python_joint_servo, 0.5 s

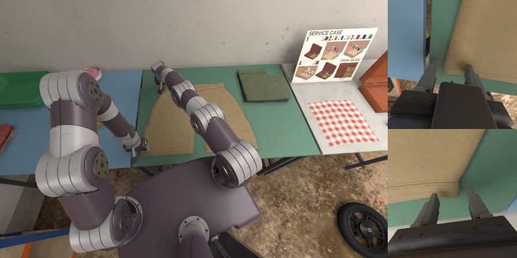R joints -8 88 3 22 -14 47 35, 721 -143 35, 37 -13 -92, 34 94 0, 56. L joints -14 40 20 119 -3 2 -2, 348 116 23, -1 0 -100, -33 -94 0, 56. Torso joints 701. Base. Camera 2 -25 777, 42 -18 -89, -40 -92 0
right.servo_j([-0.131, 1.531, 0.049, 0.388, -0.253, 0.819, 0.617])
right.gripper.move(0.056)
left.servo_j([-0.249, 0.697, 0.342, 2.080, -0.048, 0.031, -0.037])
left.gripper.move(0.056)
torso.move(0.701)
base.move(0.000, 0.000, 0.000)

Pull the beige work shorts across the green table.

right.servo_j([-0.132, 1.597, 0.003, 0.355, -0.250, 0.833, 0.613])
left.servo_j([-0.249, 0.709, 0.357, 2.061, -0.068, 0.023, -0.018])
